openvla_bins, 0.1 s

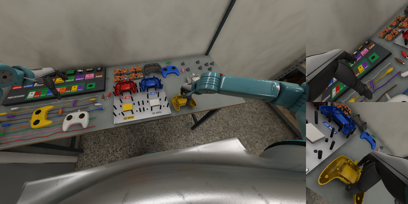R 185 -19 597, 4 65 76, -18 -74 65, 43, tips 15 7 124, 15 85 125, 6 44 74. L -439 -72 493, 0 50 87, 19 85 -49, 96, tips 15 12 123, 21 -106 124, 4 -106 125. Base. Camera 531, 0 -50 -86

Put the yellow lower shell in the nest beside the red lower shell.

128 128 127 128 128 128 69 128 128 128 128 128 128 128 128 128 128 128 128 128 128 128 255 128 128 128 128 128 128 128 128 128 128 128 128
